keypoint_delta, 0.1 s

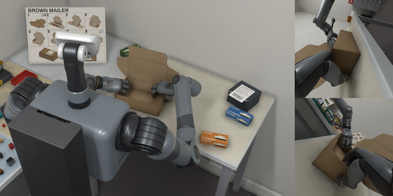R 95 1189 1317, -11 92 38, -88 -26 39, 45, tips 17 18 123, 27 79 124, 6 80 124, -15 76 121. L -93 1210 1390, 43 70 56, -90 32 29, 7, tips 16 -36 122, 24 -57 123, 6 -61 124, -14 -66 122. Base. Camera 2035, 2 67 74, 100 -2 0

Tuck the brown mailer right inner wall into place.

R489511511523497484531517479t500504500i500496500m500497500r500498500 L500511497507493504495498507t500489496i500502499m500503499r500504499 B500500500
